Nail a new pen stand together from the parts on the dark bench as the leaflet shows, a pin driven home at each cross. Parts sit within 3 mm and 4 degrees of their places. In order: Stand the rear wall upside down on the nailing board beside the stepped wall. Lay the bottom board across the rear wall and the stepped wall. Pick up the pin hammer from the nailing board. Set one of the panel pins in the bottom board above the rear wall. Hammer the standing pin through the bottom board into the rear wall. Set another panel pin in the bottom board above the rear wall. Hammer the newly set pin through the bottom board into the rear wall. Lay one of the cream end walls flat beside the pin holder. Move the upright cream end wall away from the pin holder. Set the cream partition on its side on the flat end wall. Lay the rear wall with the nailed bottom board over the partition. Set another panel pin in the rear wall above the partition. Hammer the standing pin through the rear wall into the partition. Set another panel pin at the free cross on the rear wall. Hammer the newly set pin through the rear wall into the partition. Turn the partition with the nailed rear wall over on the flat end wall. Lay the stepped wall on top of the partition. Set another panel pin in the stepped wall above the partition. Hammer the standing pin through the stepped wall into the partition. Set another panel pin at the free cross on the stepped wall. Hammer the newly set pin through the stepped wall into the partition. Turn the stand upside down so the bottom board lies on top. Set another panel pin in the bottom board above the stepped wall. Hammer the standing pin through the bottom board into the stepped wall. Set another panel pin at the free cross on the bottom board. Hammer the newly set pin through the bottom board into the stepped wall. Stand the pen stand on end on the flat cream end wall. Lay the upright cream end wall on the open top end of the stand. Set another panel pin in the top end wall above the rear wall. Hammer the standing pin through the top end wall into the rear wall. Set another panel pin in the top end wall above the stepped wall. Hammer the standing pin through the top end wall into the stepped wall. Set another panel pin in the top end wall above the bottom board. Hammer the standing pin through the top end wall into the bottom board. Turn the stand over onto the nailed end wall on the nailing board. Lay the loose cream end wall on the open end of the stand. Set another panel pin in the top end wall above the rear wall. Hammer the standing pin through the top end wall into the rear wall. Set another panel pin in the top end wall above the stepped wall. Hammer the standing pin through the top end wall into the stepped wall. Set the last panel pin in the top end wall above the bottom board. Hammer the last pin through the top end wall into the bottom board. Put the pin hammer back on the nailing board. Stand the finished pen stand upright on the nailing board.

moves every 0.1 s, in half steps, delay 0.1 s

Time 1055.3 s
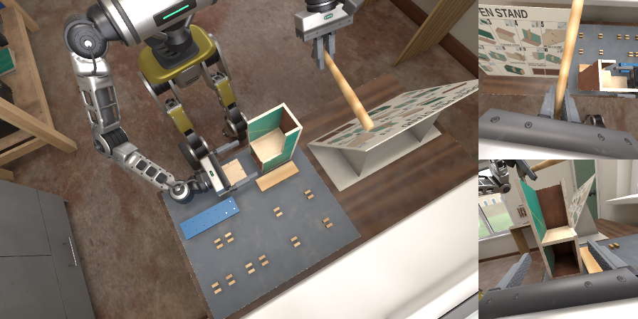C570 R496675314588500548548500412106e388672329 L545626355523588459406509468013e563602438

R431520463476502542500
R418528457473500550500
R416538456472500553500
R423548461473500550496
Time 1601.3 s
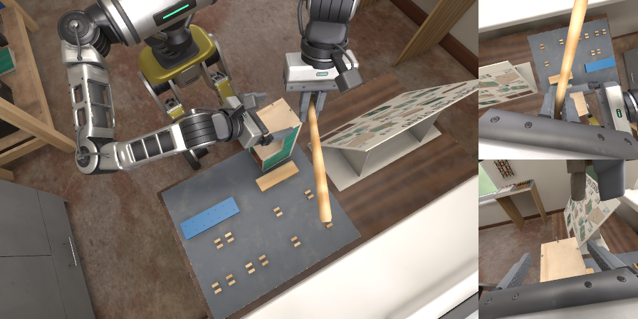C570 R515634327575548545551500414104e408635301 L528614312500595469400500498012e547588393

R498500500500500500460 L501520506498492500500
R500500500500502500460 L502540510498482502500
R507504505500508500460 L505556513499474504500
R512506510500516500465 L505562515499472504500
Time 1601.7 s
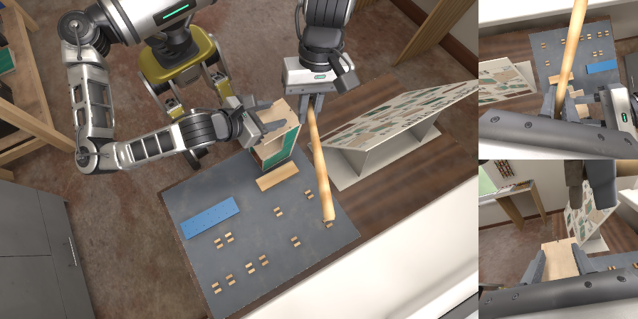C570 R515634327575548545551500414046e407635301 L528618313502595468400499491012e549590395

R515508513500520500500 L503562516498476502500
R515508511500520500500 L503558514498480502500
R513508512500520500500 L502550508500488502500
R510506510500518500500 L500538502
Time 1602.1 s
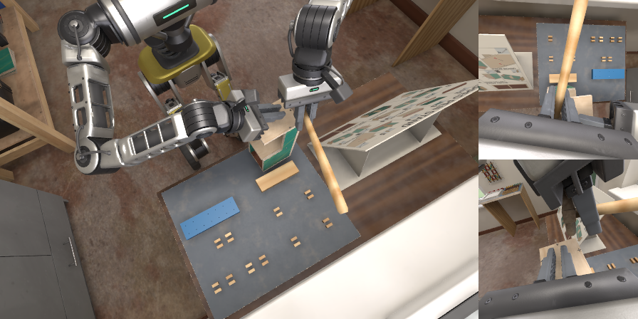C570 R518635330580548535539500408011e407635301 L529631316506594468404497473012e553596399

R506502507 L500520500
Re500494498
hold
hold
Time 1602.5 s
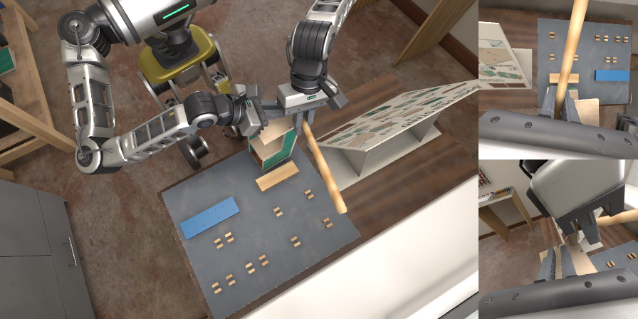C570 R520636331583548528532500405011e408634301 L529637316506595468404496472012e554598399

R500502500
hold
hold
hold
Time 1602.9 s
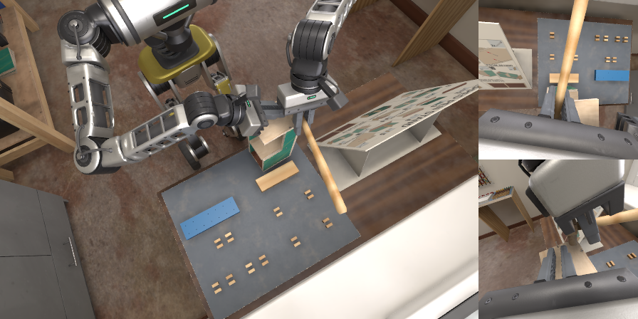C570 R520636331583548528532500405011e408634301 L529637316506595468404496472012e554598399

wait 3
L498504500498498498500
L498510500496498499500
L498512500
L500508500
L500508500
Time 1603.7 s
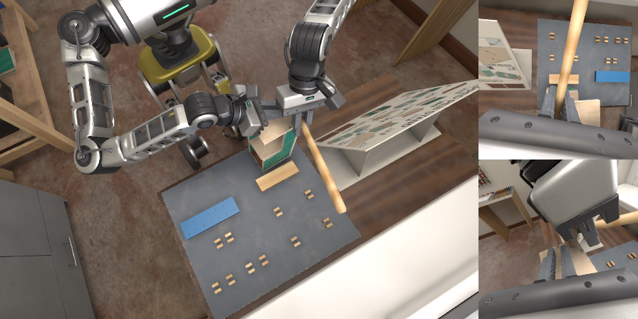C570 R520636331583548528532500405011e408634301 L529638316507594466404496471012e554599400

L500512500
L500516500
L500518498
hold
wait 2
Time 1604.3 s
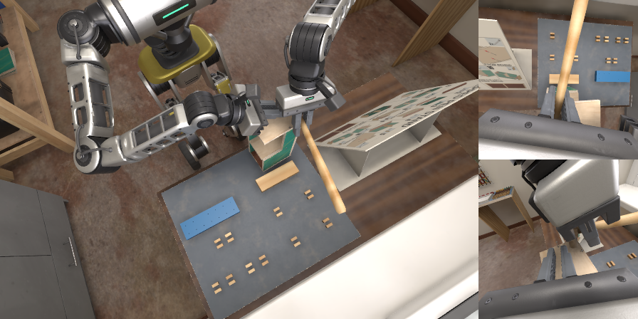C570 R519636331583548528532500405011e408634301 L529638316507594467404497471012e554599399

L500522500
L500526498
L502532498
L502536498
L502540498
L502544498
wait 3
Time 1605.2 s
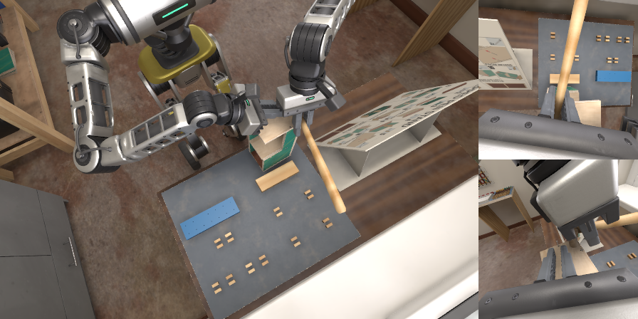C570 R519636332583548528532500405011e408634301 L529639317507594467404497471012e554600399

R514506499502502498500 L499544496
R523510503
R526510505
R521506504502500500500
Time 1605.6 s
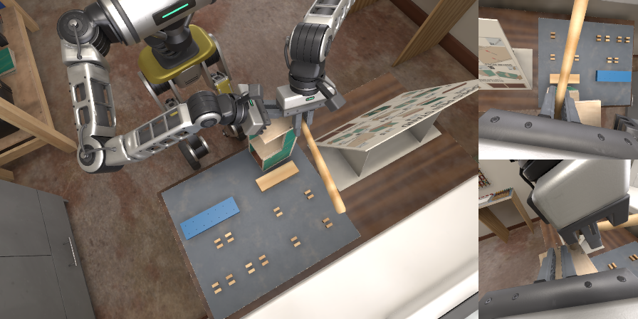C570 R522637332584547528531500405011e409635302 L529639316507594467404497471012e554600399

R519502502
R516502501
hold
hold
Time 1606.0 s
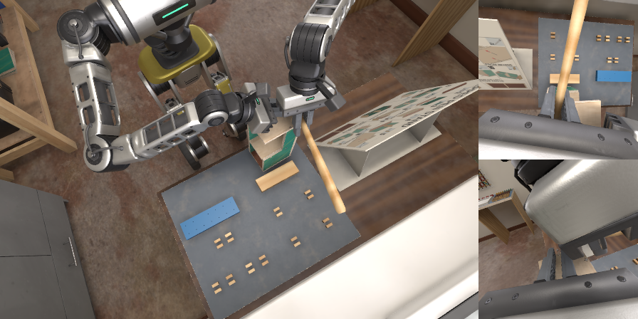C570 R525637334584547528531500405011e413636302 L529639316507594467404497471012e554600399

R503502495500500500489
hold
hold
hold
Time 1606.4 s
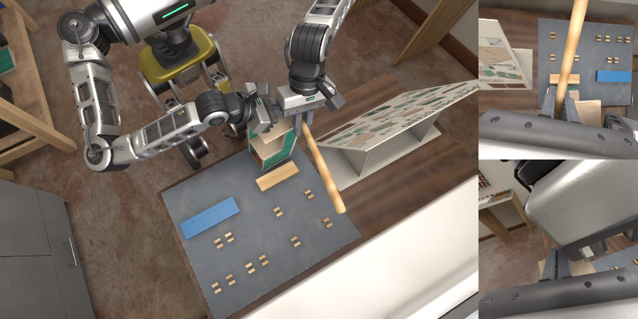C570 R525637334584547528532500405002e413635302 L529639316507594467404497471012e554600399

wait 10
R505504495
R505506493
hold
hold
hold
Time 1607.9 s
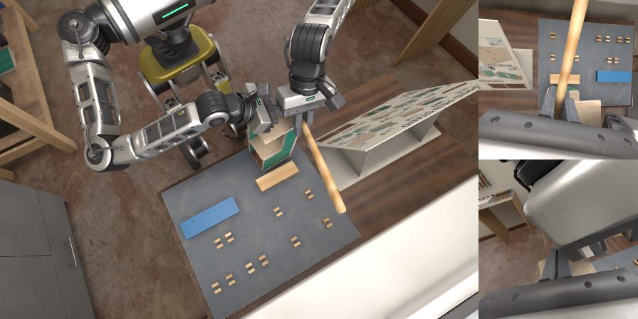C570 R525637333584547528532500405002e413636303 L529639316507594467404497471012e554600399

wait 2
R505504493
R505502493
R505500493
R505498493
R505496493
R505494495
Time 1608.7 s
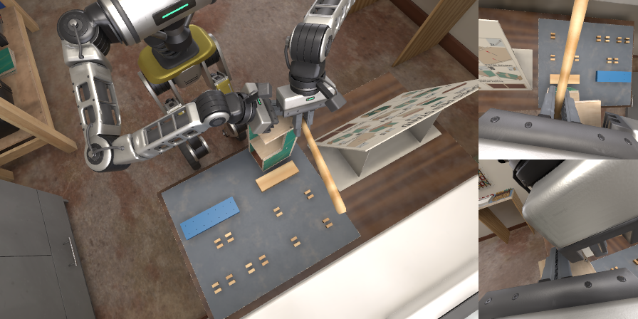C570 R526637333583547528532501405002e414635303 L529639316507594467404497471012e554600399

R505492495
R505490495
hold
hold
hold
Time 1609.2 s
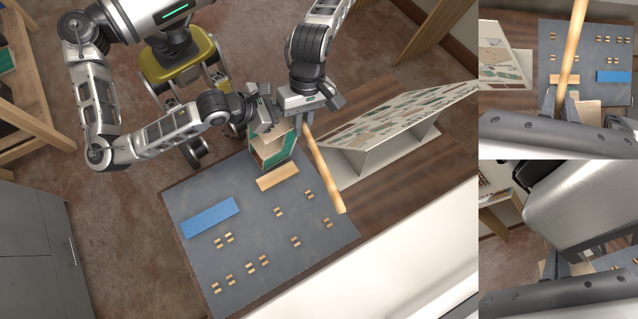C570 R526637333583548528532501405002e414635302 L530639316507594467404497471012e554600399

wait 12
R503488495
R505486495
R505484495
R505482495
hold
R505480495
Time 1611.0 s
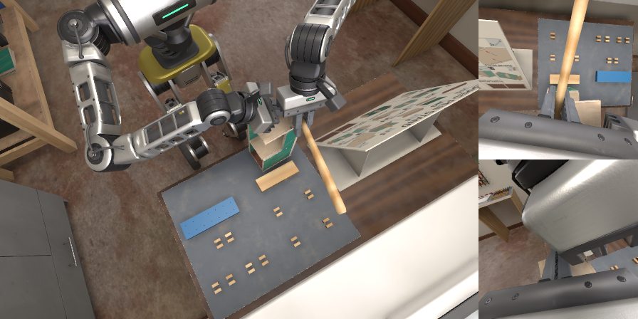C570 R526637333582549528532501405002e414634302 L530639316507594467404497471012e554600399

R505478495
R505476495
hold
hold
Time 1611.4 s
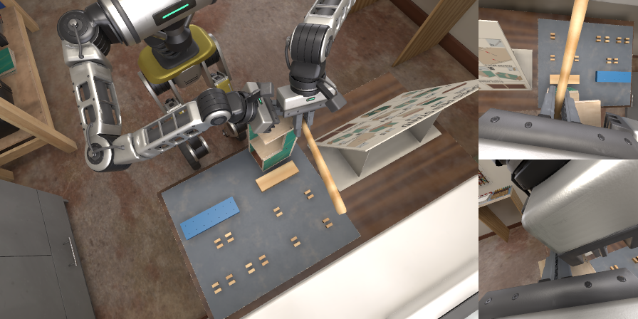C570 R526637333582550528532501405002e414634302 L530639316507594467404497471012e554600399

hold
hold
hold
hold
R505476495
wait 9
R505476495
hold
hold
hold
hold
hold
hold
hold
R505474497
hold
R504472497
hold
R504470497
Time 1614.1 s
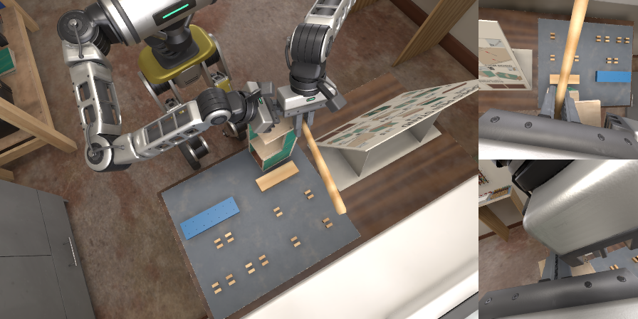C570 R526637333582550528532501405002e415634302 L530639316507594467404497471012e554600399

hold
R504468499
hold
hold
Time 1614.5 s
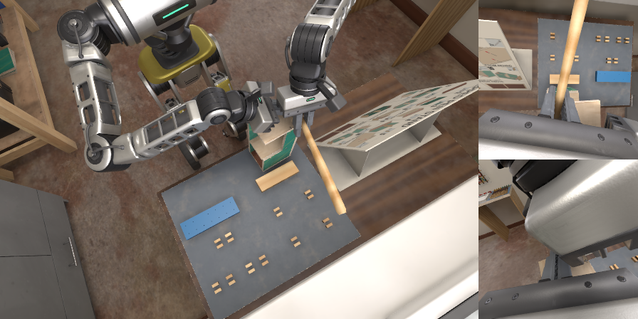C570 R525637333582551528531501405002e415633302 L529638316507594467404497471012e554600399

hold
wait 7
R506474499
hold
hold
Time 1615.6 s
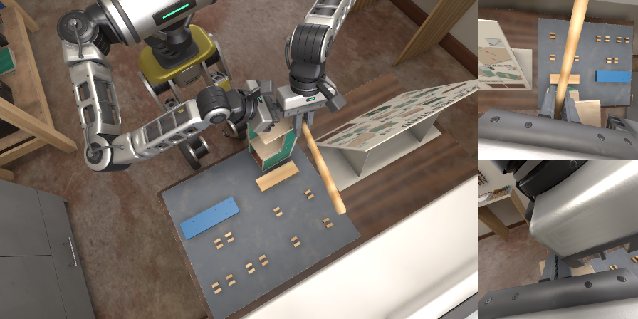C570 R526636333582550528531501405002e415633302 L529639316507594467404497471012e554600399

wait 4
R504474497
hold
hold
R504474499
hold
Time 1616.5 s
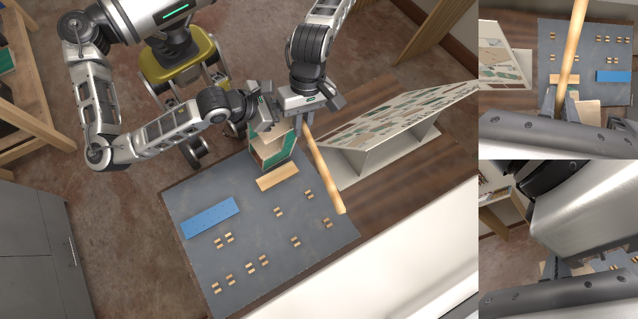C570 R526636333582550528531501405002e415633302 L529639316507594467404497471012e554600399

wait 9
R506474499
hold
hold
hold
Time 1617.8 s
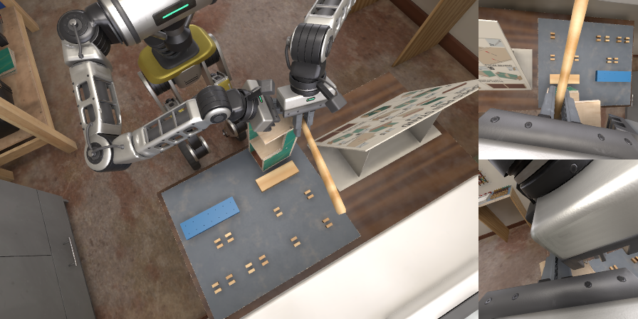C570 R526636333582550528531501405002e415633302 L530639316507594467404497471012e554600399

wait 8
R504474499
hold
hold
R504474497502500489500
hold
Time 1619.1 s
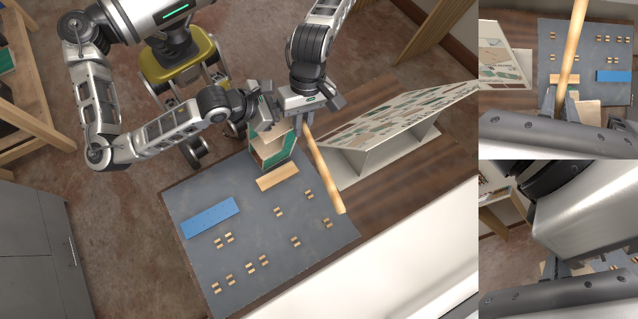C570 R526636333582550528531501405002e415633302 L530639316507594467404497471012e554600399

R504476499502500487500
R504476499502500487500
R504476499503500487500
hold
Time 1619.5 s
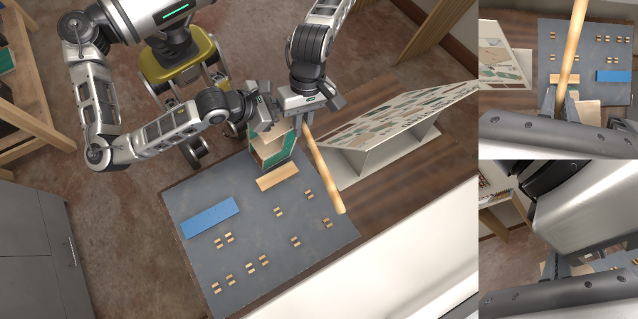C570 R526636333583548528532501405002e414634302 L529639316507594467404497471012e554600399

R504478499502500489500
R504478499502500489500
R504478497502500489500
hold
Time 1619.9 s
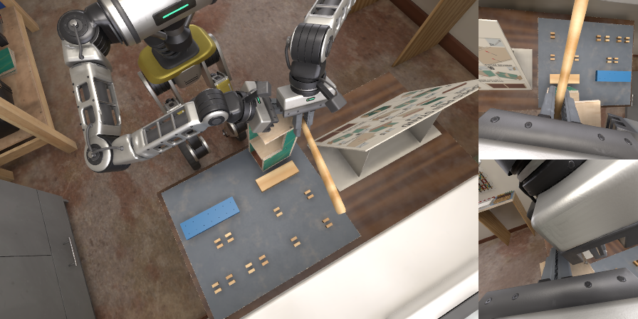C570 R526635333584546529532501405002e413635302 L529639316507594467404497471012e554600399

hold
hold
hold
hold
hold
hold
hold
hold
hold
R504478499
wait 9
R506478499
hold
hold
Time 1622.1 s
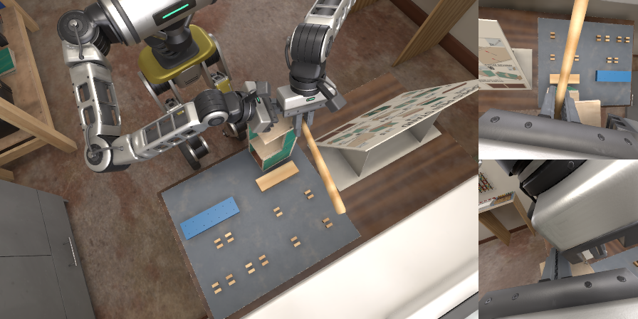C570 R526635333584545529532501405002e413635302 L529639316507594467404497471012e554600399

hold
hold
hold
hold
hold
hold
hold
hold
hold
hold
hold
hold
hold
R504476499
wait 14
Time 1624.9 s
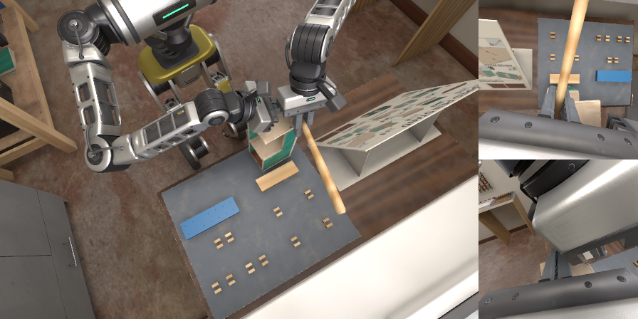C570 R526635333584545529532501405002e413635302 L529639316507594468404497471012e554600399

hold
hold
hold
R502484498
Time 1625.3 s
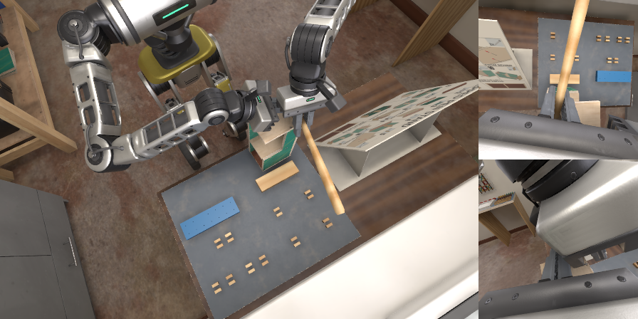C570 R526634333585545529532501405002e414635302 L529639316507594467404497471012e554600399

hold
R502486498
hold
hold
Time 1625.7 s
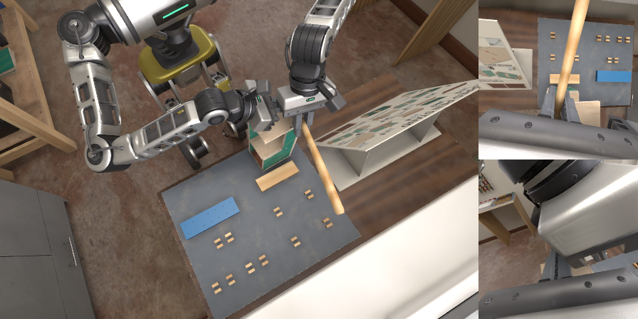C570 R526634334585544529532500405002e414635302 L529639316507594468404497471012e554600399

hold
hold
hold
hold
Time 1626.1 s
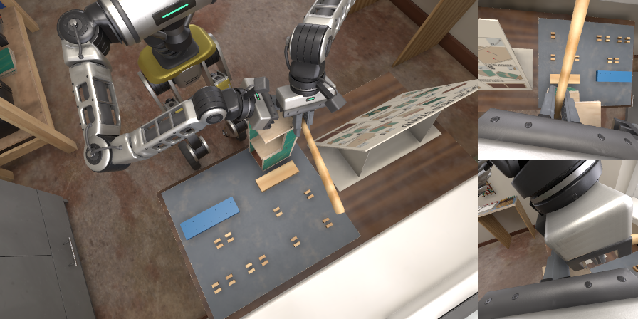C570 R526632334586542529532500405000e413635302 L529639316507594467404497471012e554600399

hold
R504502497500500500500 L502502498500500500500
hold
hold
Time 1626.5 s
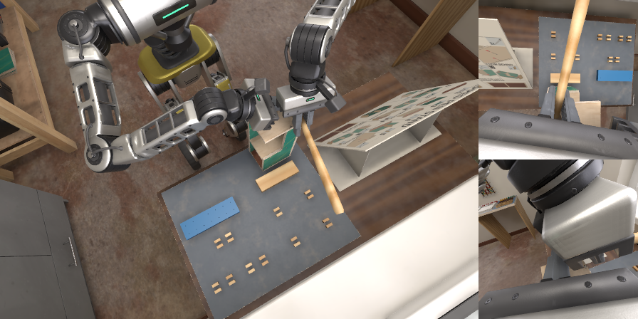C570 R526632333586542529532500405000e413635302 L530639316507595468404497471012e554599399

hold
hold
R500502500500500500511 L500508500
L500514500
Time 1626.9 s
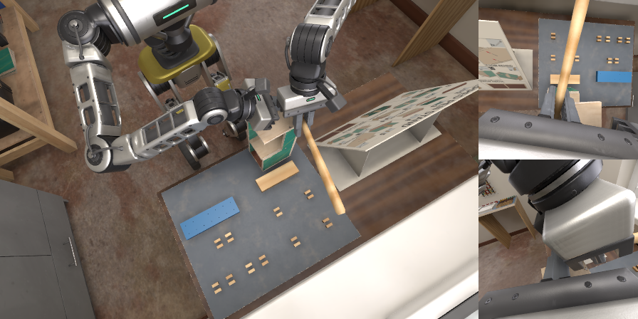C570 R526632333586542529532500405000e413635302 L530639316507594467404497471012e554599399

L500518500
R500502498 L500524500
R493508495 L500528498
R487512495 L500534498
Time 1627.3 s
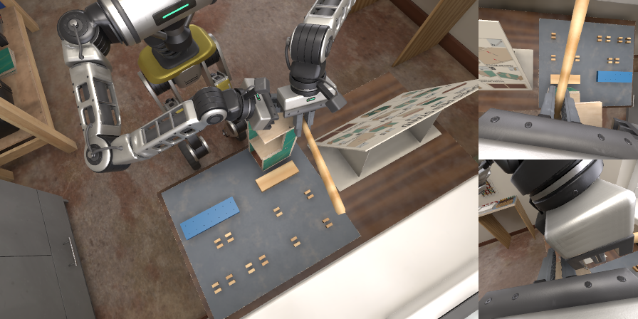C570 R526632334586542529532500405011e413635302 L530639316508594468404498471012e554600399

R482516493 L500538498
R480516492 L500542498
R482516491 L500544498
R488514492500498502500
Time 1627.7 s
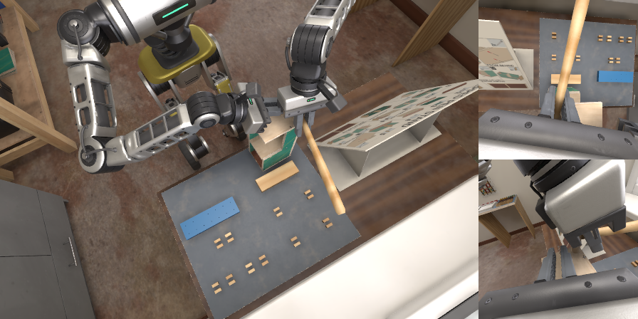C570 R522635333586542529532500405011e409637302 L530639316508594468404498471012e554600399

R495508495
L497542496
R502502498
hold
hold
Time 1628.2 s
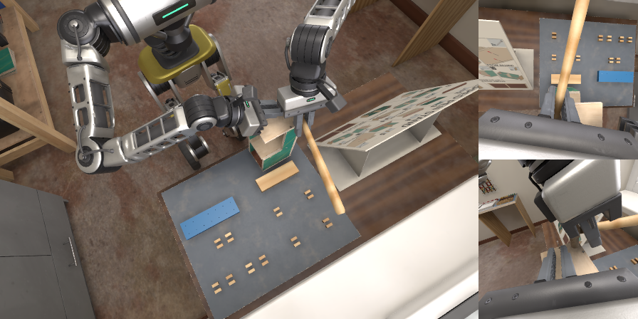C570 R520636332586542529532500405011e407637302 L530639316508594468404498471012e554600399

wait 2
R510506498
R518508500
R521510502
R518508500502502500500
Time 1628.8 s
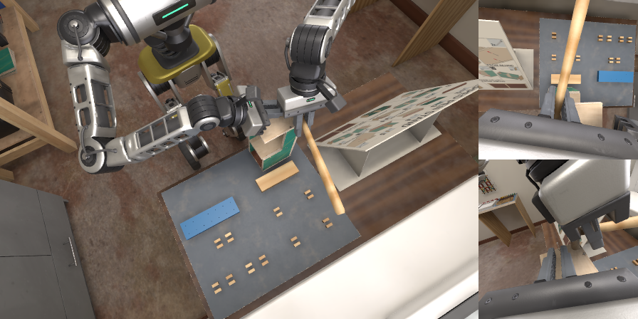C570 R522637333586542529532500405011e408638302 L530639316508594468404498471012e554600399

R515508501
R512506500
hold
hold
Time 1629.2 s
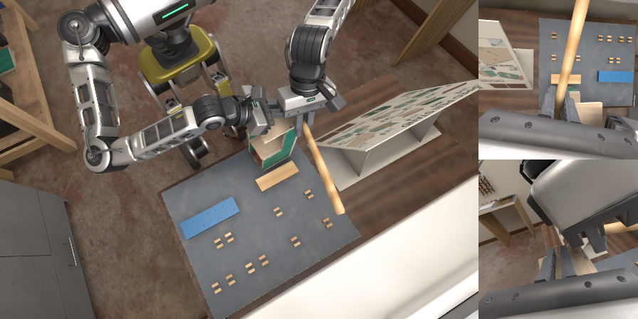C570 R525638333586542529532500405011e411638303 L530639316508594468404498471012e554600399

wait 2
R504504497
R504506497
hold
R501506496
R501506496500500502489
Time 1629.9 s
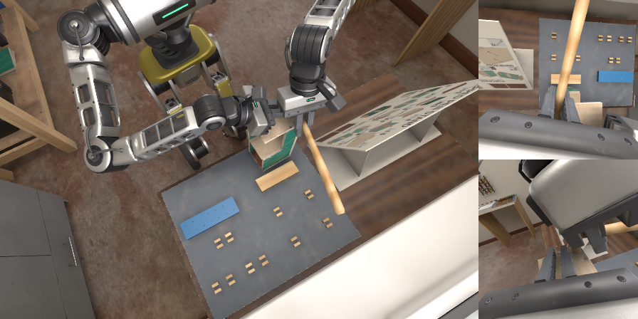C570 R525638333586542529532500405011e411639303 L530639316508594468404498471012e554600399

hold
hold
hold
hold
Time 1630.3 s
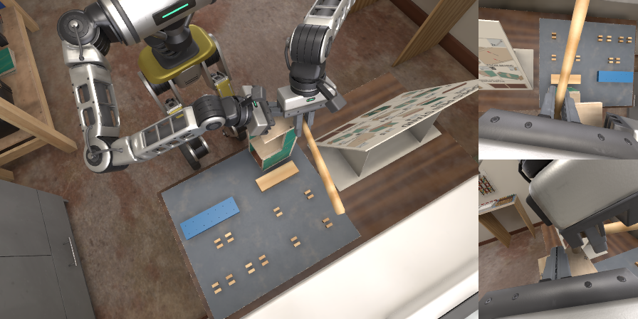C570 R525638333586542529532500405001e411639303 L530639316508594468404498471012e554600399

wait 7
R504502497
R504500497
R504498497
R504496497
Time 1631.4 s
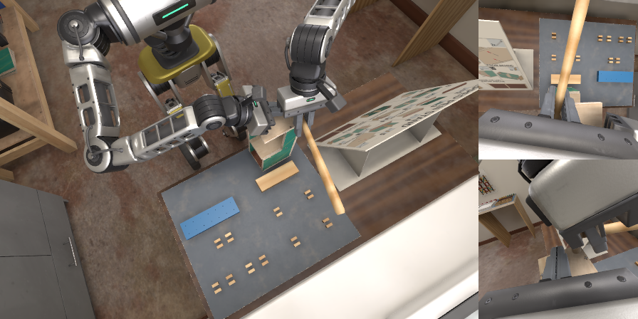C570 R525638333586542529532501405000e411638303 L530639316508594468404498471012e554600399

R504494497
R505490497
R505488497
R504486497
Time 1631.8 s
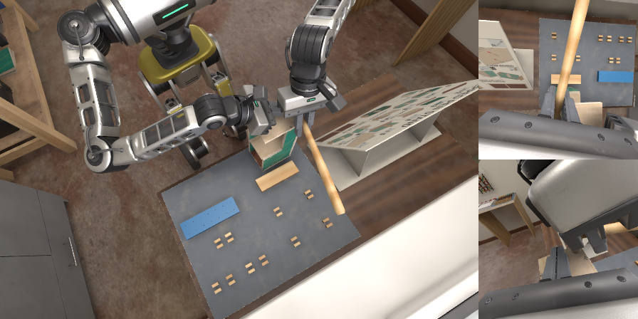C570 R525638333585544529532501405000e411638303 L530639316508594468404498471012e554600399

R504484499
R504482499
R504480499
R504478499
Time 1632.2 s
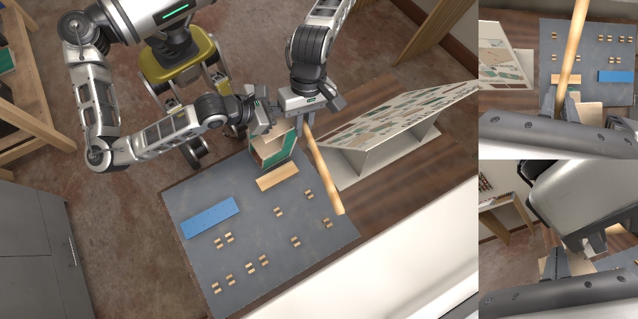C570 R525638333585545529532501405000e412637303 L530639316508595468404498471012e554600399

hold
R504478499
hold
hold
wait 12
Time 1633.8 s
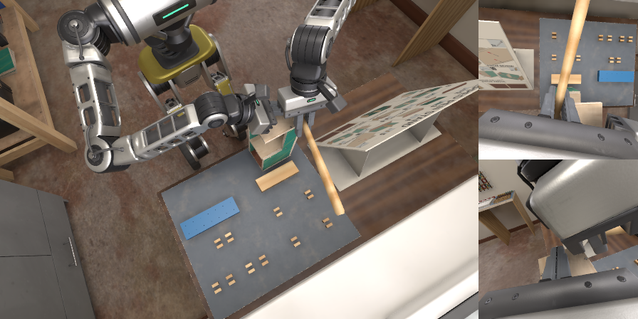C570 R525638333584545529532501405000e412637303 L530639316508595468404498471012e554600399

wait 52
R504480499
hold
hold
hold
hold
hold
hold
hold
hold
hold
hold
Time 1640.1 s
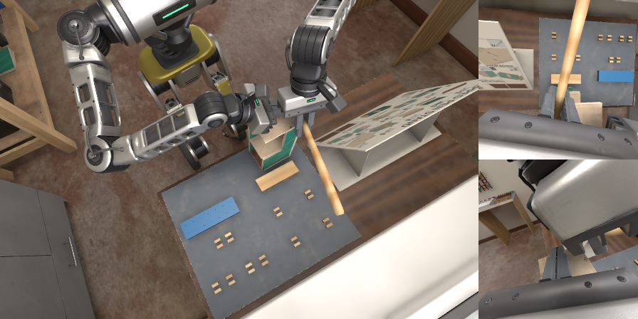C570 R525637333584545529532501405000e412637303 L530639316508595469404498471012e554600399

hold
hold
hold
hold
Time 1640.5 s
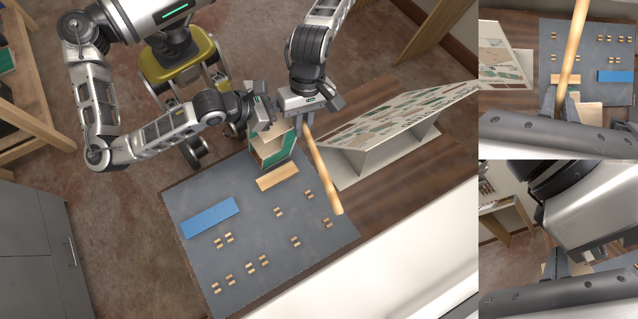C570 R525634334586542529532500405000e412636303 L530639316508594468404498471012e554600399

R502504498500500500500
hold
hold
R503504495
hold
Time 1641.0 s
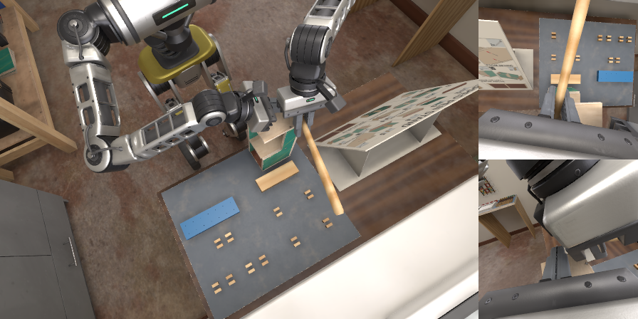C570 R525634334586542529532500405000e412637303 L530639316508594468404498471012e554600399

hold
hold
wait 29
R491506494 L502542500498500502506
R480508490
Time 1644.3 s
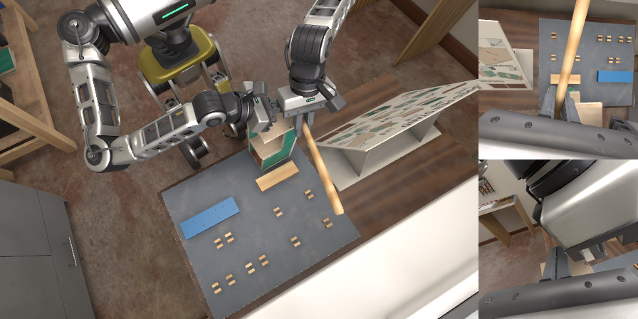C570 R525635334586542529532500405000e412637303 L530639316508594468404498471012e554600399

R477512488
R484512491
R493510495 L502542498500500500506
R499506496
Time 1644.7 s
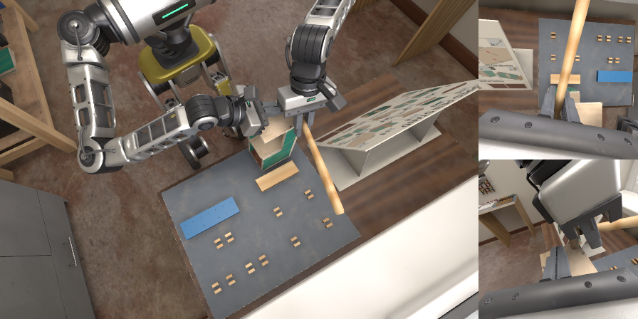C570 R521636332586542529532500405001e407638302 L530639316507594468404497471012e554600399

R502508498
R504510497
R504510497
R501512496
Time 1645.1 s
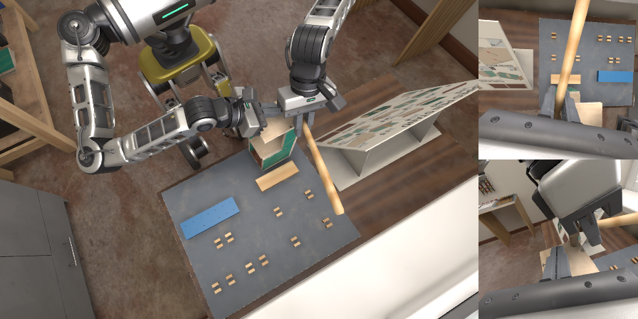C570 R520637332586542529532500405000e407638302 L530639316508594468404498471013e554600399

hold
R501514496
R503516495
R501518496
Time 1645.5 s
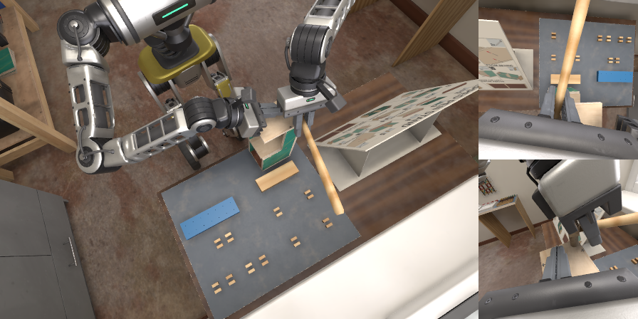C570 R520637332587541529532500405000e406639302 L530639316508594468404498471013e554600399

R501520496
R501522496
hold
R503522495
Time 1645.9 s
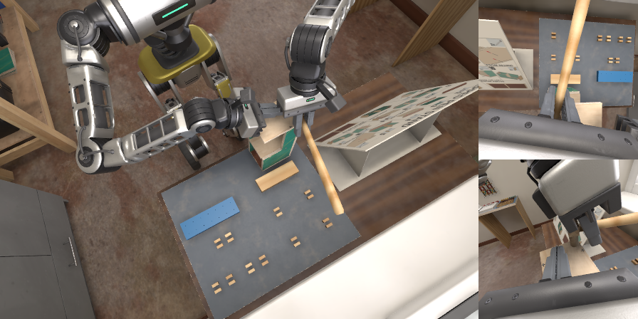C570 R520637332587540529532500405000e406639303 L530639316508594468404498471013e554600399

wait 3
R501524496
hold
hold
R503524495
hold
hold
L502542498500500502490
hold
hold
